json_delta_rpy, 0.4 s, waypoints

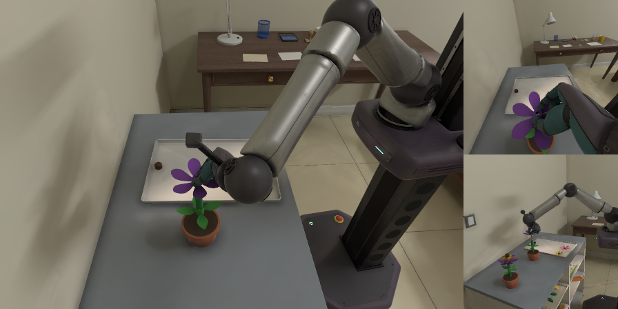R 648 124 1035, 54 -29 -79, -47 -88 0, 7, tips 15 31 124, 16 62 125, 7 44 68, -10 41 61, -21 40 55. Base. Camera 672 592 1533, -15 -72 -68, -98 19 2

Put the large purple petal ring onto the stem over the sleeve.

{"arm": {"position": {"x": -0.6, "y": -0.1, "z": -37.0}, "rotation": {"roll": -0.2, "pitch": -0.4, "yaw": -0.5}, "grip": 0.00, "thumb": {"thumb_x": 1.0, "thumb_y": 5.8, "thumb_z": -1.0}, "index": {"index_x": 0.7, "index_y": -5.3, "index_z": -1.3}, "middle": {"middle_x": -0.1, "middle_y": -0.1, "middle_z": -0.2}, "ring": {"ring_x": -0.2, "ring_y": -0.7, "ring_z": 0.4}, "little": {"little_x": 0.3, "little_y": 0.0, "little_z": -0.1}}}
